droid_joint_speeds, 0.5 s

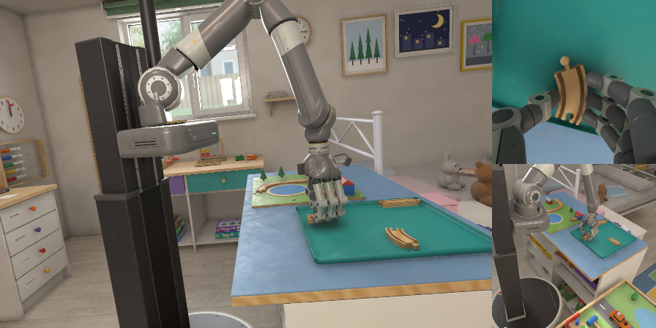R joints -26 46 -20 120 38 24 20, 497 65 817, 0 0 -100, 55 -83 0, 35, tips 0 -31 175, 30 24 178, 0 27 178, -30 25 177. Torso joints 826. Base. Camera 591 -783 1121, -34 92 -17, 94 33 -10

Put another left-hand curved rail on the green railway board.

[-0.57, -0.35, -0.38, 0.26, -0.11, 0.24, 0.62, 0.87, 0.000, 0.000, 0.000, 0.000, 0.000, 0.000, 0.000, 0.000, 0.000, 0.000, 0.000, 0.000, 0.000, 0.000, 0.000, 0.000]
